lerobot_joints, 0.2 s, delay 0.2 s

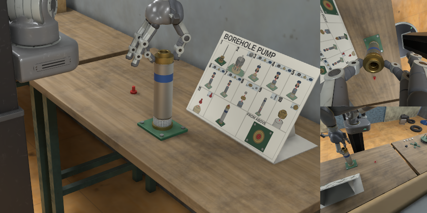R joints -43 66 -99 132 38 96 82, 392 -180 256, 0 0 -100, -94 35 -1, 53, tips 0 -40 176, 30 98 175, 0 37 178, -30 100 175. Torso joints 795. Base. Camera -523 -1358 806, 55 71 -44, 80 -60 2
{"j1.pos": -42.8, "j2.pos": 66.3, "j3.pos": -98.7, "j4.pos": 131.5, "j5.pos": 37.7, "j6.pos": 96.3, "j7.pos": 82.4, "grip.pos": 35, "thumb_x.pos": 0.0, "thumb_y.pos": -39.5, "thumb_z.pos": 175.8, "index_x.pos": 30.3, "index_y.pos": 98.2, "index_z.pos": 175.3, "middle_x.pos": 0.0, "middle_y.pos": 36.8, "middle_z.pos": 177.8, "ring_x.pos": -30.3, "ring_y.pos": 99.9, "ring_z.pos": 174.6, "t1.pos": 794.5, "forward.pos": 0.0, "left.pos": 0.0, "turn_left.pos": 0.0}

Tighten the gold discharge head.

{"j1.pos": -41.4, "j2.pos": 73.3, "j3.pos": -101.4, "j4.pos": 131.3, "j5.pos": 36.6, "j6.pos": 105.4, "j7.pos": 101.9, "grip.pos": 25, "thumb_x.pos": 0.0, "thumb_y.pos": -19.3, "thumb_z.pos": 170.9, "index_x.pos": 30.3, "index_y.pos": 97.7, "index_z.pos": 175.5, "middle_x.pos": 0.0, "middle_y.pos": 7.3, "middle_z.pos": 169.1, "ring_x.pos": -30.3, "ring_y.pos": 99.6, "ring_z.pos": 174.8, "t1.pos": 793.3, "forward.pos": -0.1, "left.pos": 0.0, "turn_left.pos": 0.0}
